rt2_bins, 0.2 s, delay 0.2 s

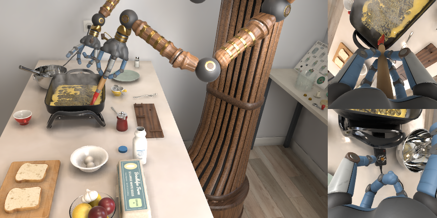R 577 -683 138, 46 10 -88, 20 -98 0, 55, tips 0 -37 179, 141 0 160, 0 38 178, 26 0 113. L 723 -209 270, 31 -19 -93, -61 -79 -4, 20, tips 0 20 178, 20 1 179, 0 -20 178, -19 0 178. Base. Camera 1450 920 844, -62 -61 -49, -73 68 8

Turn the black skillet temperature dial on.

0 128 128 128 128 128 128 183 128 128 128 128 128 128 128 128 128 128 128 128 118 115 132 128 124 126 248 128 128 128 128 128 128 128 128 128 128 128 128 128 128 128
